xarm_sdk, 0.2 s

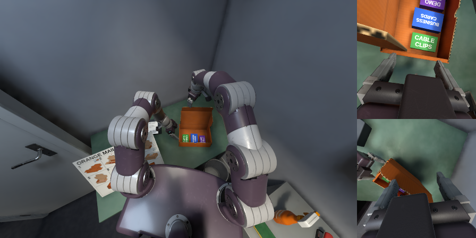R 574 26 1106, 28 5 -96, 87 -43 23, 94. L 446 114 865, 9 -47 -88, -98 -18 0, 94. Base. Head 12 54. Camera 11 15 1664, 57 12 -81, 20 -98 0
right.set_servo_cartesian([574.5, 26.1, 1105.8, 166.2, -9.4, 65.8])
right.set_gripper_position(846)
left.set_servo_cartesian([445.7, 114.3, 864.5, -179.9, -28.3, -79.7])
left.set_gripper_position(848)
base.move(0.0, 0.0, 0.0)
head.move(11.6, 54.4)

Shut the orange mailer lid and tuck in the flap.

right.set_servo_cartesian([575.4, 25.7, 1095.1, 166.3, -9.3, 65.8])
left.set_servo_cartesian([444.6, 113.2, 854.2, -179.4, -27.0, -79.9])
left.set_gripper_position(850)
